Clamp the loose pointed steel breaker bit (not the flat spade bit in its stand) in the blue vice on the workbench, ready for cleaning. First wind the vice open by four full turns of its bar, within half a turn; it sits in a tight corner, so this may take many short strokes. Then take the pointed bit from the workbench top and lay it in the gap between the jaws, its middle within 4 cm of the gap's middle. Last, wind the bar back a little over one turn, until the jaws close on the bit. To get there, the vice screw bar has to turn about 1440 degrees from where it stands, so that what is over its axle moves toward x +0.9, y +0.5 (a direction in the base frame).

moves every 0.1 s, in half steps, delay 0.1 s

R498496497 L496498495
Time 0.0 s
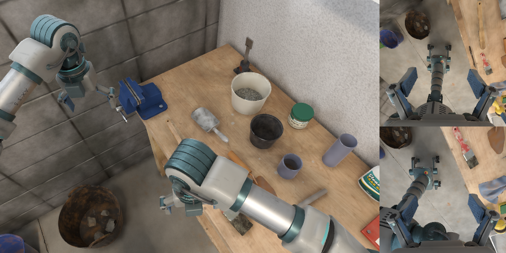C556 R498643294499600500599501511096e563605251 L435626355500600501599500511096e398601289

B504498501
B515494505
B529488509
R502502509 B541483513
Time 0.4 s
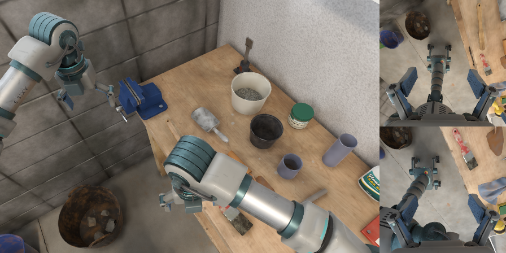C556 R497643296499600501599500512096e563605254 L434625356500600501599500511096e399602291

B549480516
B554478517
B554479516
B548481515
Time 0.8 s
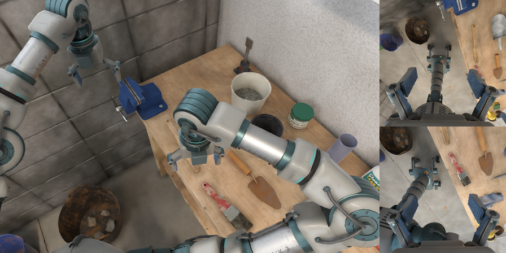C556 R501643325499600500599501517096e568606280 L434627381500600500599500516096e402602310

B539485512
B526490508
B512496504
hold
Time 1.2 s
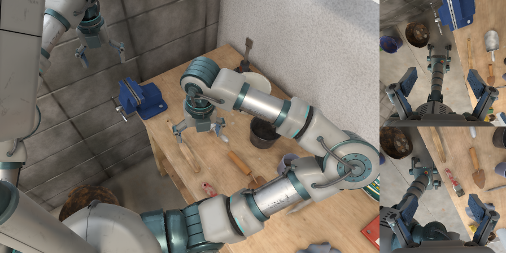C556 R502644343499600499598501520096e570605303 L434627398500600500598500520096e402601326

hold
hold
hold
hold
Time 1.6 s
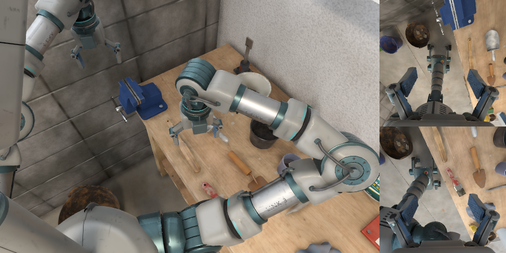C556 R500643341500600500598500520096e569604303 L432626395500600501598500520096e401601327

hold
hold
hold
hold
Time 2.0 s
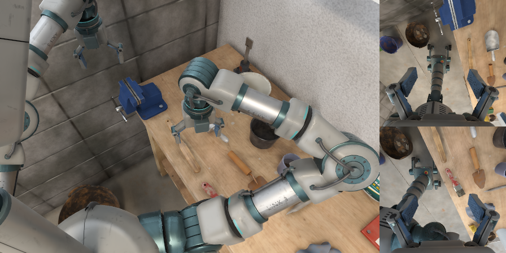C556 R502643341499600500598501520096e570605304 L434626396500600501598500520096e403602327

R515508493498508501500 L486510498501496494460
R538520491496516501500 L478524502500490487460e443490501
R561532484492522503500 L472534504501486479460e420490501
R569538482492526503500 L469538506502484476460
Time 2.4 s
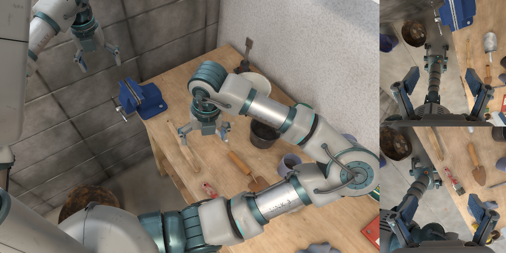C556 R507646340498600498599502512096e574610303 L431630397506600501597494524082e396600326

R553530487494520502500 L474530502501486482460
R531516491496512498500 L484516499501492489460
R519508493496508498500 L489508499501496492466
R517508492497508500500 L489506499499496493500
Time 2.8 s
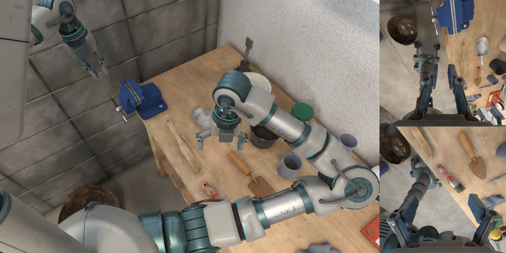C556 R518652338495600494600505499096e582628302 L427636398518598503593483532012e382598325

R518508494497508500500 L492508499501496494500
R518508494499508498500 L492508499501496494500
R518508494500506500500 L490508497499496493500
R517508492497506500500 L490508497499494493500
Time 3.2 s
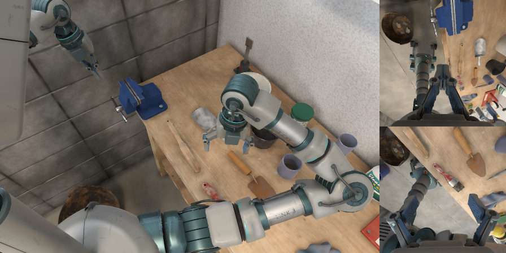C556 R522655338495600493600505493096e584636303 L425638399522597503591478535000e378598325

R515508493497506500500 L490508500501494494500
R515508493497506500500 L490508500501496494500
R519508493497508500500 L489510499499496493500
R519508493497508500500e506498468 L489510499499494493500
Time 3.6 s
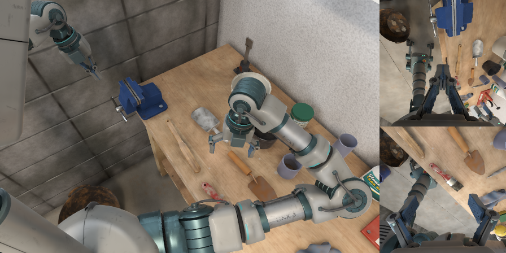C556 R526657337494599491599505488096e585642301 L423640399526596504589474538000e374599325

R519508493498508501500e505480448 L488510501501494492500
R521510491498508501500e502468438 L487510500501496492500
R521510491498508501500e499468443 L487510500502496493500
R521510491497508500500e496470450 L489510499501494494500
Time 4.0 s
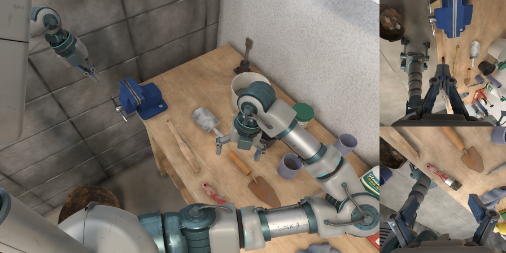C556 R530660336492599490598506482096e586638290 L421643400531595505586469541000e369600325

R519510493497508500500e495474458 L488510501499494493500
R527512492497512500500e492470451 L487514503500494490500
R553526487494522502500e485464425 L475528507501488482500
R578542480492530503500e483472412 L463544508500480474500
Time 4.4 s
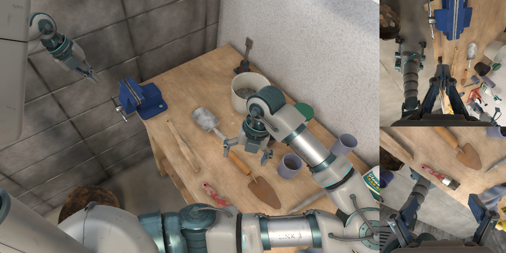C556 R537664335490599488596506473096e585631279 L419647401538592507581463545000e365601324

R588548477491534505500e483484425 L459550509502478470500
R590548479490534503500 L460548511502478470500
R591548480490534503500 L459550512502478470500
R592548482490536503500 L460550513501478469500
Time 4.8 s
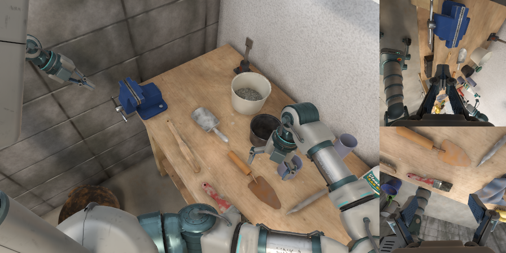C556 R556675331483597484586507450096e581627262 L410658404555582516563447557000e350608322

R594550481490536503500 L460550513501478469500
R591550480490534500500 L461548512502478470500e448554492
R591550480488534501500 L463550514501478472500e453558491
R589548482488534501500 L464552513501480472500e457562493
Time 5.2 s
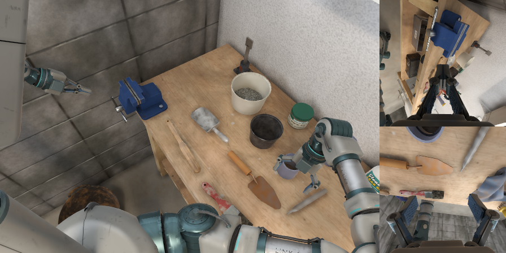C556 R577686327475595482570505429096e580627258 L402669408568568526540435564000e336619319

R580544486491530502500 L465554514501478469500e458568492
R569538487493526501500 L467554516501478469500
R554528488493520501500 L471554518502478470500
R539520492494516499500 L473556518502478470500
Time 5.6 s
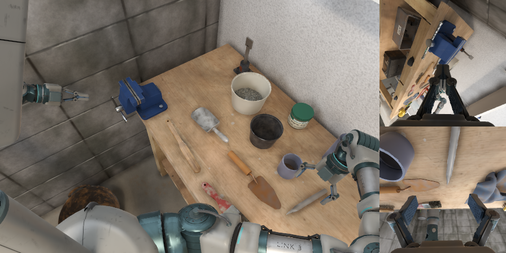C556 R594695324468593482553501415096e581628261 L395681411577552538514429569000e327633317

R520510497 L481558517502478470500
L486556518502480470500
L492550516502482473500
R497496500500500500500 L501546514502482476500
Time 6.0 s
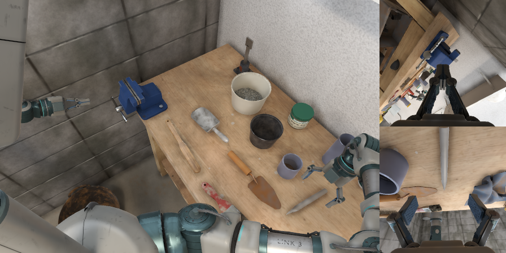C556 R598698323467593482548500412096e582629263 L392694416579534550488428568000e322652315

L506536511501484482500
L508524507500490487500
L505508504501494492500
hold
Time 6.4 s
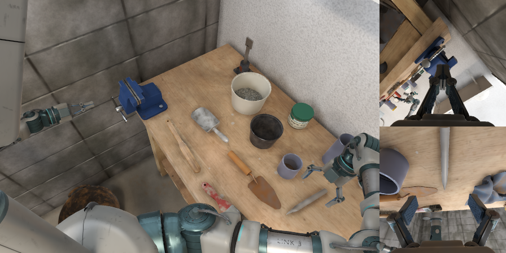C556 R598698323467593482548500412096e582629263 L393702419578525558473430566000e323665315

R498496497 L500498497
hold
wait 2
R498494497 L499494496
L499492496
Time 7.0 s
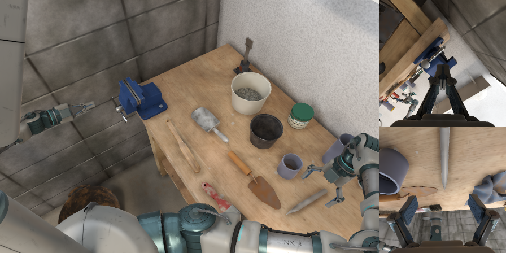C556 R598698323467593482548500412096e582629263 L393702419577524559472430566000e323666314

hold
hold
hold
R511504504505500494460 L516494505
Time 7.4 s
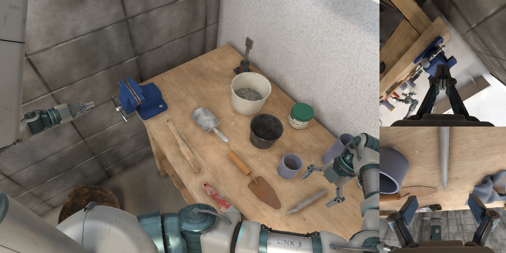C556 R598697323467593482548500412096e582629263 L393701418577524559472430566000e323666314

R524514512509500485460 L535492513
R537526519511502479460 L553492522e535492542
R547536522515502473466 L562492528e541492544
R550542525517502469500 L563490530501502502500
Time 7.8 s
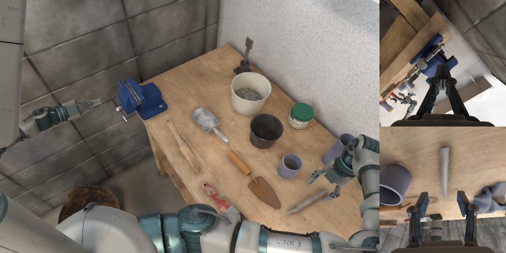C556 R604702326478597488548500412048e582630263 L402701422578524558472430566000e326665319

R548546523518502468500 L559490528
R532548516515502473500 L540502525500500500500
R519548508511500481500 L518516527
R507542502505500491500 L498532524
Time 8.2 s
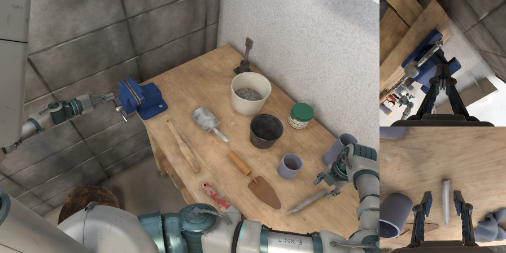C556 R613711331496600498547500412044e583631263 L412700428578524558473430566000e335665327

R500532500502500496500e505516506 L491546517
R498520497 L492564503
R498510497500500500460 L500580490
R497502500500500500460 L516588465
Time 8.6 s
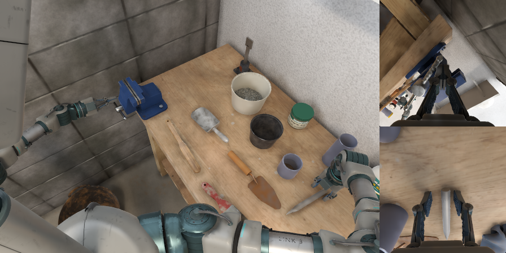C556 R614719331500600501547500412045e584633264 L412712432578523558473430566000e341673329

R497502500500500500460 L532580440
R501504494497500500464 L546550416
L559518399
R501504494 L556464409
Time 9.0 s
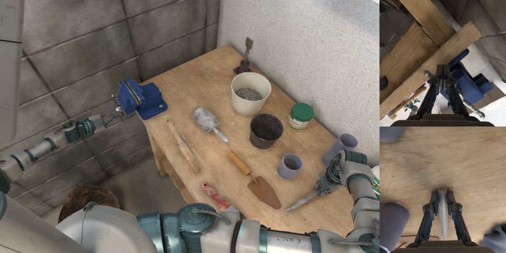C556 R613719332500600501547500412016e584633264 L419725420577524559472430566000e339685323

L549428422
R501498494 L532398450
R502492493 L517384479
R502482493 L490388520
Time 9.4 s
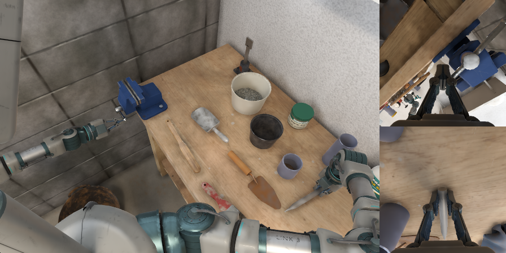C556 R613719332501600500547500412015e584634264 L426711408577525559472430566000e331678320

R500468497 L466408551
R494460499 L453438569
R494456499 L445466576
R496458498 L452498559
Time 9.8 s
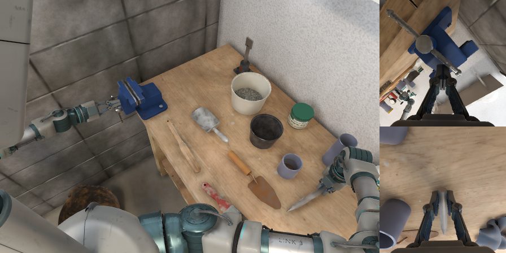C556 R614715331500600500547500412015e583632263 L422697416578524558473430566000e331663323

R496466498 L461510545
R498480497 L477510523
hold
R498494497
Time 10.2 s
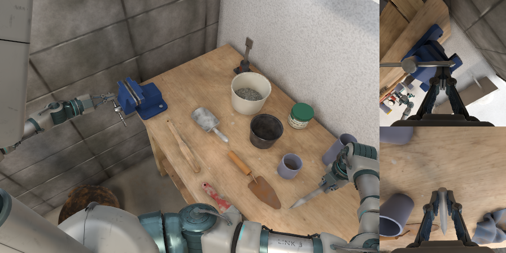C556 R614709331500600500547500412015e582630262 L414698427578524557473430566000e334665326

hold
R498492497 L497500500
R498484497 L490514510
R499472498500502503500 L482532522
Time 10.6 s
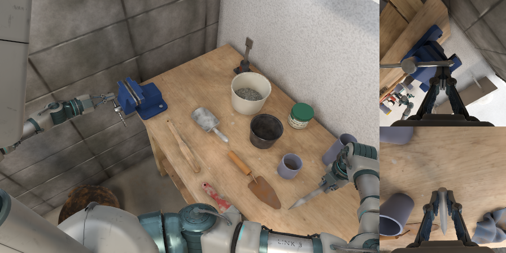C556 R614708331500600500547500412015e582630262 L414698427578524558473430566000e334665326

R497456500498504501500 L478558527
R492444503498508501500 L482580522
R483434508496514501500 L495596496
R474430512494516502500e500492510 L510596470
